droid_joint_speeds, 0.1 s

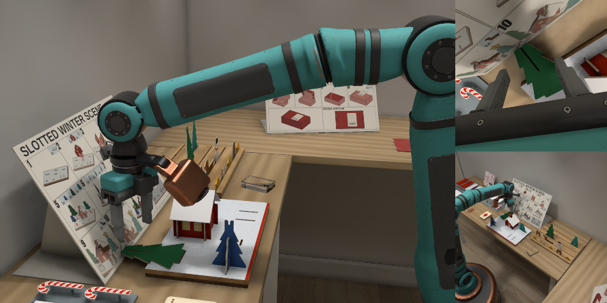R joints -19 5 103 0 72 -152, 662 208 79, 0 0 -100, -16 -99 0, 66. Base. Camera 104 933 548, 41 -85 -33, -90 -43 0

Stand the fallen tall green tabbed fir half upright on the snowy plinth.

[0.00, 0.00, 0.00, 0.00, 0.00, 0.00, 0.40, 0.000, 0.000, 0.00]
